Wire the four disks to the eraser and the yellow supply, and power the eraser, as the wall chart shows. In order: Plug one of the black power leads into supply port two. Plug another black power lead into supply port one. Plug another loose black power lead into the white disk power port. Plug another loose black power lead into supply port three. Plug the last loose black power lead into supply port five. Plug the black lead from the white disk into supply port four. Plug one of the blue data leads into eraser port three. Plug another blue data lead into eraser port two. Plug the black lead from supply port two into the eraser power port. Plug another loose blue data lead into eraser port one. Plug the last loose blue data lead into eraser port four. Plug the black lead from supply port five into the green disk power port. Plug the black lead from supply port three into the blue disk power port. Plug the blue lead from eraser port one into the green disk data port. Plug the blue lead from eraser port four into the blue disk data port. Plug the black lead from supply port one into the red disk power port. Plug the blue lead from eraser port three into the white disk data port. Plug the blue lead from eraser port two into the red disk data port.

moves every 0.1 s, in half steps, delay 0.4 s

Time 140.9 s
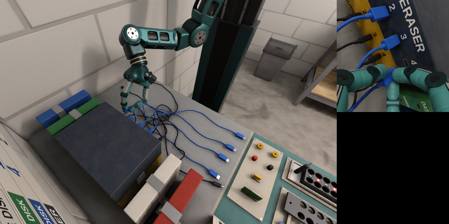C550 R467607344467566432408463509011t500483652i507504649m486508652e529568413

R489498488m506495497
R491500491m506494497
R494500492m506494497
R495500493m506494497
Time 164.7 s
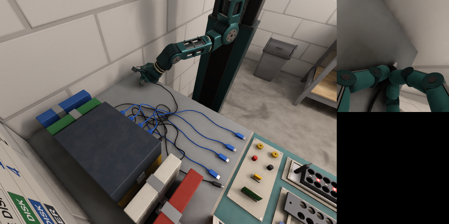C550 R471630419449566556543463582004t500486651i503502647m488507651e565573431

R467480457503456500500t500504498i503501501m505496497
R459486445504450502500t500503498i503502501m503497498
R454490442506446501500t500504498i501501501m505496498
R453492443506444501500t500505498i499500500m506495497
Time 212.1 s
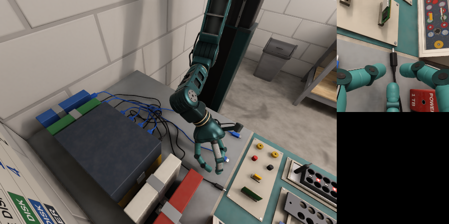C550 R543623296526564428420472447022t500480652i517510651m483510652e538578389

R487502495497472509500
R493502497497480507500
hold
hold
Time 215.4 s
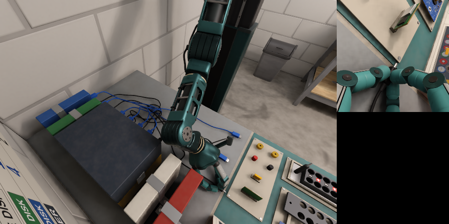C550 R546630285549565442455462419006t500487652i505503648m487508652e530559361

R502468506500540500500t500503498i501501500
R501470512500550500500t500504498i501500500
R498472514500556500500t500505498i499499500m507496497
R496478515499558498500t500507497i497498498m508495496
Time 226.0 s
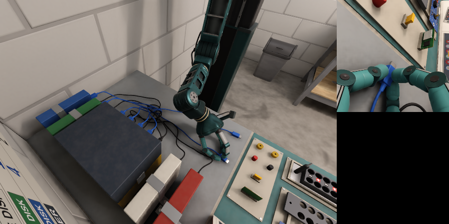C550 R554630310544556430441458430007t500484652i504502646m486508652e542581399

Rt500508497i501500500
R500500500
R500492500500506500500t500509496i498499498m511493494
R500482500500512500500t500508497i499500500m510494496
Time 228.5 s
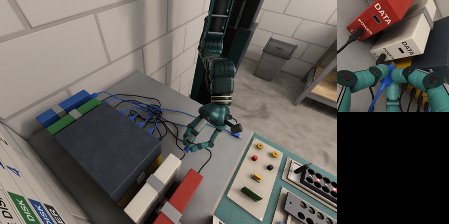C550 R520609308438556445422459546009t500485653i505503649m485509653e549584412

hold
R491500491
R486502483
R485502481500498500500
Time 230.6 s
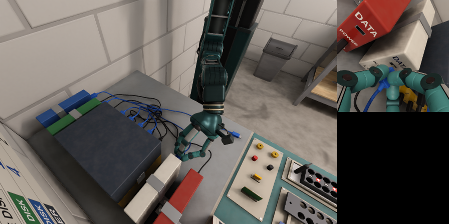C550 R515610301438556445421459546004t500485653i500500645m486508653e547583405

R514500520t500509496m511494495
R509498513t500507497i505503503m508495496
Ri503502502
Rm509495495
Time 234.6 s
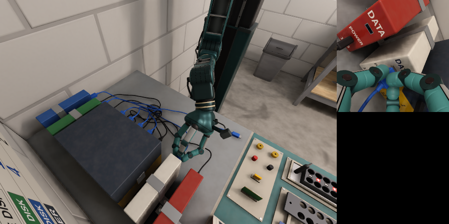C550 R514610301449553433415456529004t500485653i499499644m486508652e546583407

hold
R489506488
R488508489
R489496491
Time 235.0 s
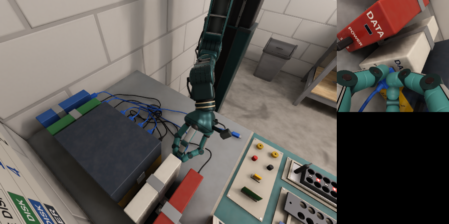C550 R514610300449553433415456529004t500485653i499499644m487508652e546583406

R490494490
R490506490
hold
R491496491
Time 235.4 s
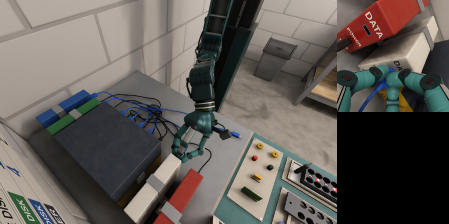C550 R514610300449553433415456529004t500485653i499500644m487508652e546583406

R490496490
R490506490t500520489i494496496m523486484
R490508490i495497497m523485484
R490502490
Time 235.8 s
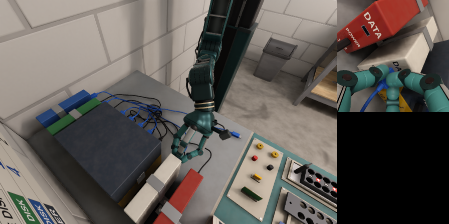C550 R513610300449553433415456529004t500485653i499499644m487508652e546583405

R490500490
hold
R490500490m523485484
Rm523485484
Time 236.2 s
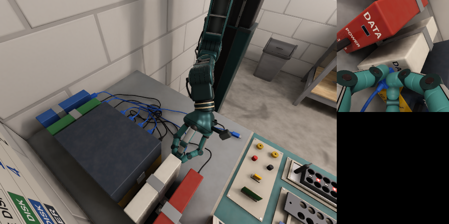C550 R513610300449553433415456529004t500485653i499499644m487508652e546583405

Rm523485484
R493500493t500510495i497498498m512492493
R499500498t500500501i499500500m501500500
R502500503t500499500i501500500m499500500
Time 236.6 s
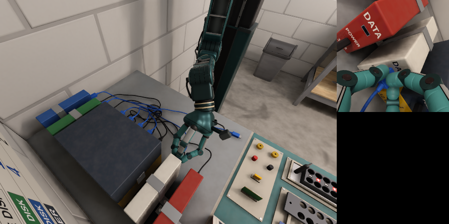C550 R513610300449554433415456529004t500485653i499499644m487508652e546583405

R505498507t500499500i502501500m499501500
R508498511t500498499i503502500m499501499
R514494517t500498499i503502500m498501499
R520486525t500495499i511506505m495503500
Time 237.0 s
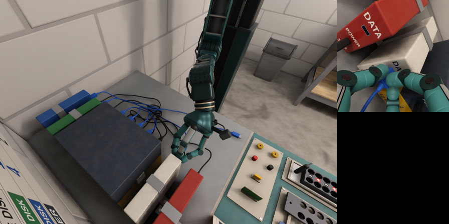C550 R513610300449553433415456529006t500484654i499499644m485508653e546583406

R525474532i514508506
R521474530i514508507m497501501
Rt500499500i510506504
Rm501500500
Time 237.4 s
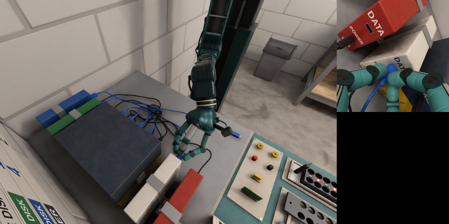C550 R515609302448553433415456530010t500481653i502501644m483510652e547583408

R499500498i504502502
Ri502501501
R500500500
Re502492503
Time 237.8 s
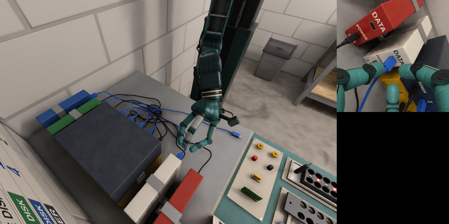C550 R519605307449553433415456530027t500477653i516509651m480512653e548584413

R500502500e502484506
Re502474506
Re503470508
Re503464508
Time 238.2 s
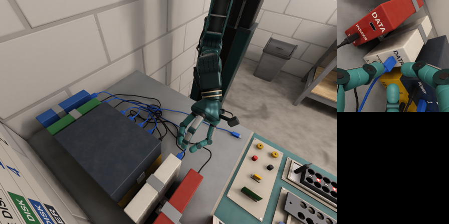C550 R519605307448553433415456530028t500477653i519511652m480511653e548584413

Re503460508
Re502458506
Re501458504
Re501460504
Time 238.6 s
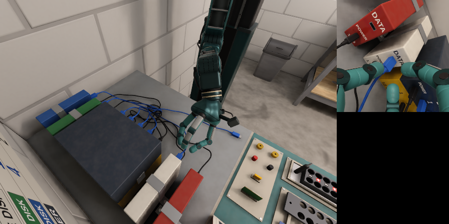C550 R519605307448553433416456530028t500477653i519511652m481511653e549579414

Re501464502
R501500502e501472502
Re500478500
R500498500
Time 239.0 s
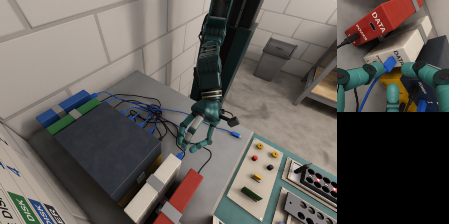C550 R519605307448553433416456530028t500477653i519511652m481511653e549571415

hold
hold
hold
hold
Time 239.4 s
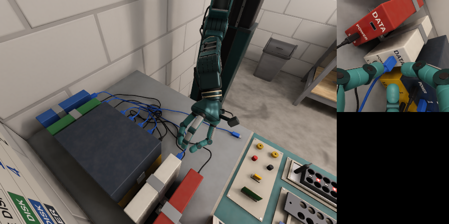C550 R519605307448553433416456530028t500477653i519511652m481511653e549564415

R509496509501494502500t500501499i499499499m502499499
R518494522501484502500t500501500i499500500m501499500
R533492540504468499500t500501500
R544488557504456499500
R555486569506448501500
R563486573507442500500
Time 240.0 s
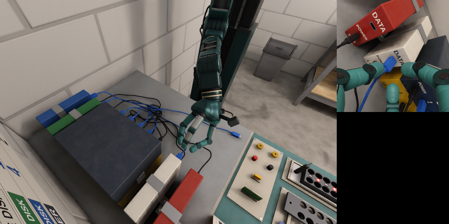C550 R519604307449553432415455529028t500477652i519511652m481511652e549564415

R566488573507440500500
R565492572507440500500
R563502569507440500500
R561512563509438499500
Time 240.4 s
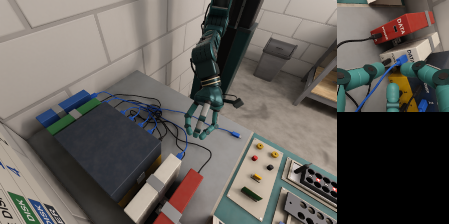C550 R528602318470555422411454503026t500478652i518511652m482511653e552564425

R555534554509438499500
R546554546507440500500
R540570533507440500500
R538576522510442500500
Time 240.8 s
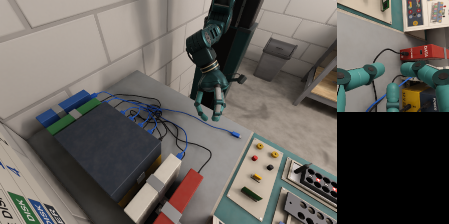C550 R543601332504559419418455464026t500478652i518510652m482511653e556563431

R536570506508446501500
R535556495507454500500
R528538488504466499500
R520522486503480500500
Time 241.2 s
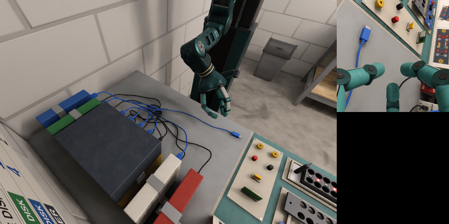C550 R554611342537562431441458431026t500478652i518510652m482511653e555563427

R509508491501490502500
R503502498
hold
hold
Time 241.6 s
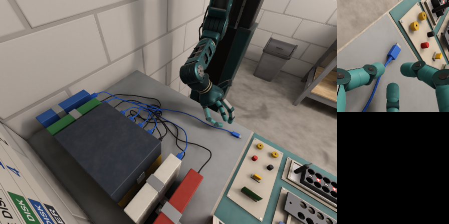C550 R562623343557565449467462414026t500478652i518510652m482511653e549564416

R509504491
R519510482
R528514473
R532516473
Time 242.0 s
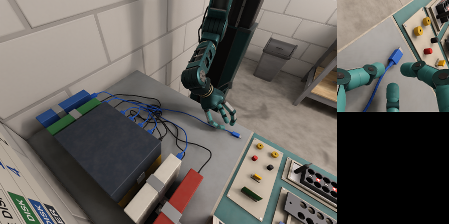C550 R563624342559566452471462412026t500478652i518510652m482511653e548564413

R532516475
R528516481
R518514487
R510512493
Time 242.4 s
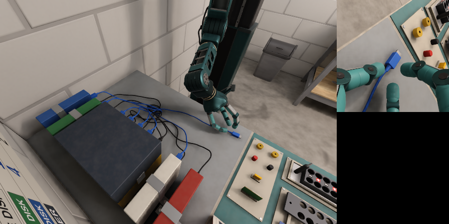C550 R566626339558566452471462412026t500478652i518510652m482511653e547564411

hold
hold
Rt500503501i496498500m504497500
hold
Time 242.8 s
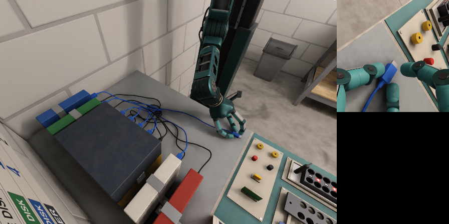C550 R572629335558566452471462412026t500479652i518510652m482511653e547563408

Rt500503501i496498500m505497500
Rt500499501i496498500m501500500
Rt500501499i497498499m504498498
Rt500507497i491495495m511494494
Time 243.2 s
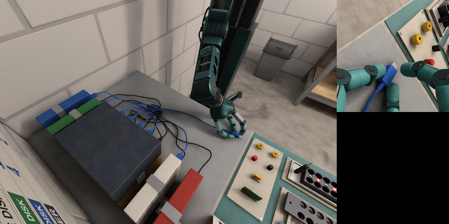C550 R572629335559566452471462412024t500480652i518510652m482510653e547563407

Rt500512494i486492491m517490490
Rt500513494i486492491m517490490
Rt500513494m517490490
Ri497498498
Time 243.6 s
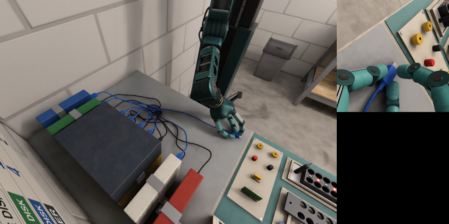C550 R572630335559566452471462412016t500483652i512507652m485509653e547563407

Ri499499499
Ri499499500
hold
R500498500
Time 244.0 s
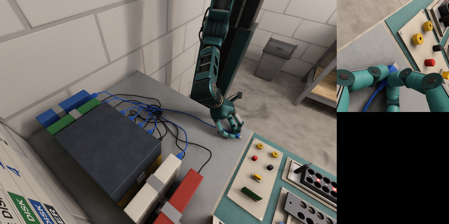C550 R572630334558566452471462412004t500484651i500500644m487508652e547563407

R499488498500502500500
R493476493500506500500t500511495i501500501m514491492
R481462484500514500500t500509496i504502502m511493494
R467456470500526500500i504502502m511492494
R451454454500540500500i502501501m511492494
R442458445500550500500t500505498i504502503m506495497
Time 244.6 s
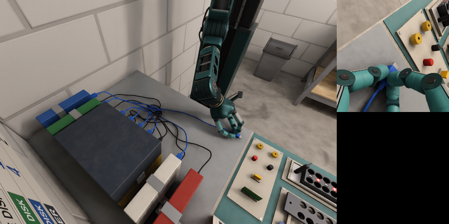C550 R572628334558566452470462412004t500484652i500500645m486508652e547563407

R441464444499556498500m506495497
R445468448499558498500m507495497
R451470454498558501500m507495496
R457472457498560501500t500506497m507494496
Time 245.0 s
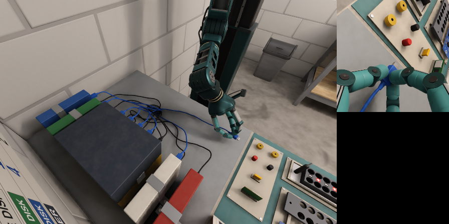C550 R564619327546566441452462421007t500484652i503502646m486508652e547564409

R459476458500560500500m507494496
R460478460500560500500m507494496
R463482460498558501500m507494497
R464484462497558500500t500507497i500500499m507494496
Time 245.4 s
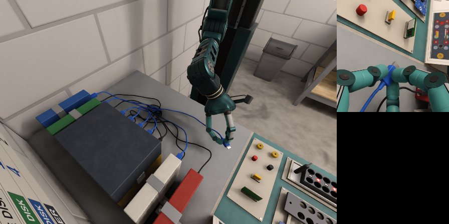C550 R552613316519566427425462446010t500484652i506504649m486508652e547564411

R465486464499558498500t500508496i498499498m509493495
R466492462500558500500t500506498i501500500m507494496
R471502462500558500500m507494497
R475510464500550500500i500500501m508494496
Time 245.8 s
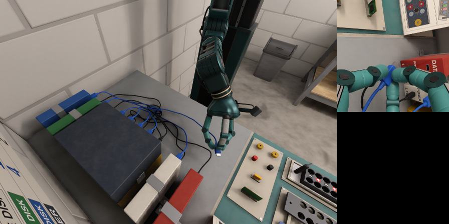C550 R543609307487566426409462482010t500484652i506504649m486508653e548564412

R478512469500540500500t500508496i498499499m509493495
R483510475500526500500t500507497i499500500m508493496
R489504484500514500500t500506497i501500500m507494496
R491502491m507494496
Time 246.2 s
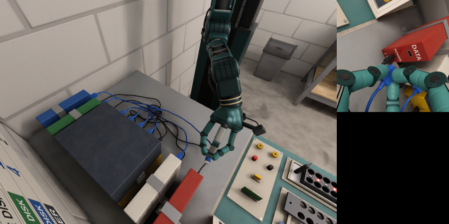C550 R536608300459565437410462520010t500484652i506504648m486508653e548563407

R496500498m507494496
Rm507494496
Rm507494496
Rm507494496
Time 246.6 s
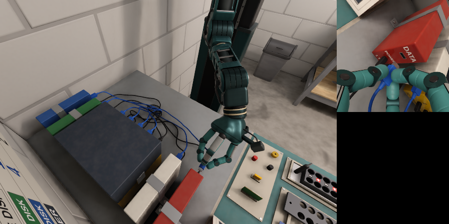C550 R532609295449565445414462534009t500484652i506503648m486508653e549562400

R497500495499502498500m507494496
R490500485500504497500m507494496
R486500480m507494496
R486502483m507494496
R492502489m507494496
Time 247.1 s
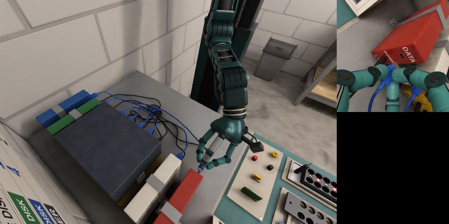C550 R532610295449565444414462534010t500484652i507504648m486508653e549562399

R494500492m507494496
R495498493m507494496
R494498495m507494496
R497500495m507494496
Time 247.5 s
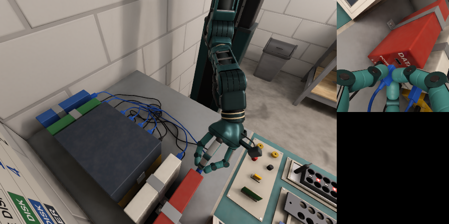C550 R529610292449566445414463536010t500484652i507504648m486508653e548561396

Rm508493495
Rt500507496i498499498m510492494
R498500497t500509496i496498498m511491493
Rt500510495i495497497m513490492
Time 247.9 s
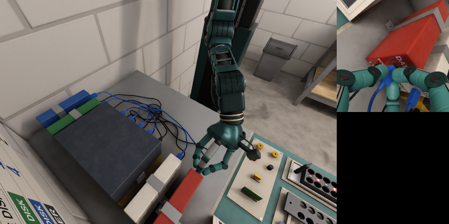C550 R528610291449566446414463535010t500484652i507504648m486508653e548561394

R497498495500498500500t500515493i490494494m519487488
R494496492500494500500t500517491i490494493m521486486
R491500491498488501500m521485486
R490508490498486501500m521485486
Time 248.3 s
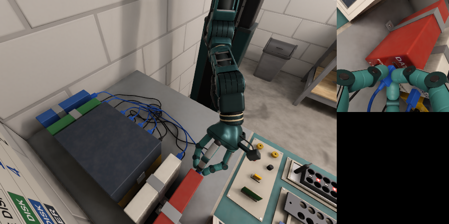C550 R528610291449566446414463535009t500484651i505503647m486508652e548561394

R490506490500490500500i494497496m521485486
R491492487m521485486
R491492487m521485486
R494506487m521485486
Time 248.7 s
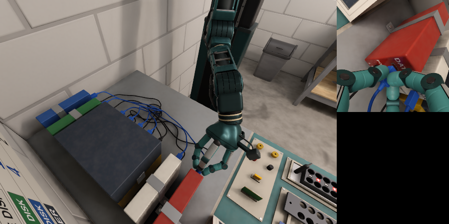C550 R528609290451566444413463532004t500485651i500500645m486508652e547561394

R494508487m521485486
R492496489m521485486
R492494489m521485486
R493506490m521485486
